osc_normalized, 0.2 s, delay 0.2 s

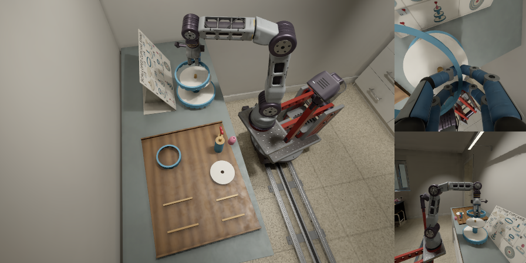R 665 -291 235, -17 -24 -96, -54 -79 29, 0, tips 18 -6 145, 18 6 145, -18 6 146, -18 -6 145. Base. Camera 1014 509 1001, -20 -46 -87, -91 42 -1

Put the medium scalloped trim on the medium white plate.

[-0.019, -0.026, -0.090, -0.004, 0.006, 0.003, 1.00, 0.000, 0.000, 0.000, 0.000, 0.000, 0.000, 0.000, 0.000, 0.000, 0.000, 0.000, 0.000, 0.000, 0.000, 0.000]
